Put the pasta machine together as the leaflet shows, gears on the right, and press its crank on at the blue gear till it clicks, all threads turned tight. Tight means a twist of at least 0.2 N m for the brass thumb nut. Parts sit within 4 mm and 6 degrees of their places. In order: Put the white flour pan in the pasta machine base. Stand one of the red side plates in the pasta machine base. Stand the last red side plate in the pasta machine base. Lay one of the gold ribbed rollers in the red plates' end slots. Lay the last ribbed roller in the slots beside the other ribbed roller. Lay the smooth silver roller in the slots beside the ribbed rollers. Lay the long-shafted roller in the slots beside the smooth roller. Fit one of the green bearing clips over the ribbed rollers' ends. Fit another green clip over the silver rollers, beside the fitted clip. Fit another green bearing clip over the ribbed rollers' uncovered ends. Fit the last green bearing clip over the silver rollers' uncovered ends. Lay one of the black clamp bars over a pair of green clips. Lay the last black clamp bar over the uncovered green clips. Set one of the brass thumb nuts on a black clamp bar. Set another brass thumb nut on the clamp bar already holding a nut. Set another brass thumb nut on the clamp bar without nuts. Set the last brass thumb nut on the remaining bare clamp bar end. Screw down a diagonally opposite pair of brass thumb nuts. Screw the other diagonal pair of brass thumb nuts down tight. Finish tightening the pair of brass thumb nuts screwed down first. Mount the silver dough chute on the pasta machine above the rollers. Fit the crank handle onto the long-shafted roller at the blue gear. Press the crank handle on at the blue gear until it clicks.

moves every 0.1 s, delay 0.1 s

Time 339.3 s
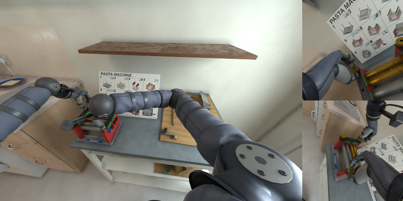C539 R438598327500600500427500568025t514526625i524565625m507565626r490540559l478540553e526570345 L401598365500600500495500400024t515473624i524433625m506435625r491459558l478460553e390559262 E467539

R501500500500455500500t500499500i500502500m500503500r500500501l500500501 L501500500500456500500t500501500r500500502l500500502
R501500500500452500500i500501500m500501500r500500503l501498503e521498502 L501500501500452500500r500500504l500500503
R501500501499451500500t501501500r500500504l501498503e514494502 L501500501500451500500m501499500l500500503
R500500501499452501500r500500504l501499503 L500499501499452501500r499500503l500500503
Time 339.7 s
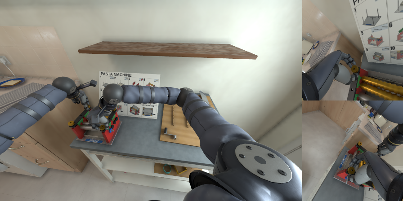C539 R438598327501600501400501507029t514524625i524568625m507569626r490540561l479539555e536569346 L401598365501600500558500419028t515475624i524431625m506432625r491459561l478460556e393560265 E467539

R500500501499454501500t501505500i500497500m500496500r500500504l500500504 L500500500499453501500t500497500i500503500m500504500r499501504l501501504
R500500500499460501500t500506500i500495500m500494500 L501500499499459501500t500496500i500505500m500505500e541488525
R499499500499468501500t500506500i500495500m500494500 L500500499499468501500t500496500i500505500m500505500
R499499499500482500500t500500499i500495500m500494500 L499499500500482501500t500501500i500505500m500505500
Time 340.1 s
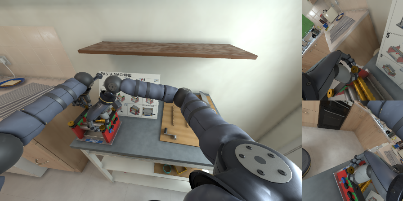C539 R438599327500600500415500447022t515528625i524564625m507564626r490540566l479539559e534569346 L401599365500600500595500470022t515473624i524435625m506436625r490460566l479461560e408556276 E467539

Rt500500499i500495500m500499499 L500499499500494500500i500505500m500505500
R499500499500499500500t500506499i499499500m500498499 Lt501497499i500501499m500501499
Rt501512498i499498499m499497498r500500499l500501499 Lt501492499i499502499m500502499r500500499l500500498
Rt501516496i499497498m499495498r500500497l501500497 L501500500t501488497i499504498m500503498r500500497
